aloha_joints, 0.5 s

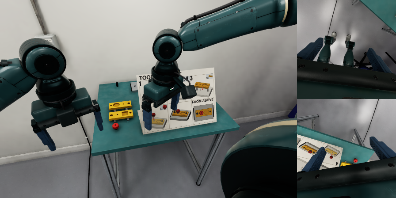R joints -28 130 31 125 118 -68 37, 357 -255 287, 0 1 -100, -22 98 1, 110. L joints 80 8 -66 93 81 -113 82, 416 -20 287, 0 0 -100, 0 -100 0, 110. Torso joints 451. Base. Head -32 37. Camera 103 -46 593, 68 -43 -60, -53 -85 0
[1.405, 0.133, -1.157, 1.627, 1.416, -1.965, 1.428, 1.00, -0.496, 2.263, 0.540, 2.184, 2.052, -1.186, 0.650, 1.00, 0.451, 0.000, 0.000, 0.000, -0.562, 0.642]

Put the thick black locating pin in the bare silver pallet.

[1.405, 0.132, -1.158, 1.625, 1.416, -1.965, 1.427, 1.00, -0.496, 2.262, 0.540, 2.183, 2.052, -1.187, 0.648, 1.00, 0.451, 0.005, -0.048, 0.113, -0.562, 0.642]
